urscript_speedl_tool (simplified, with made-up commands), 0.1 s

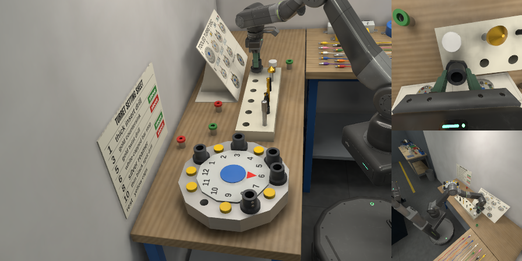R 171 796 1517, 0 100 0, -28 0 -96, 41. Base. Camera 895, -8 60 80, 99 13 0

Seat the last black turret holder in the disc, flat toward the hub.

speedl(in_tool([0.001, 0.012, -0.196, 0.00, 0.00, 0.00]), a=5)
rq_move(195)
set_base([0.000, 0.000, 0.00])
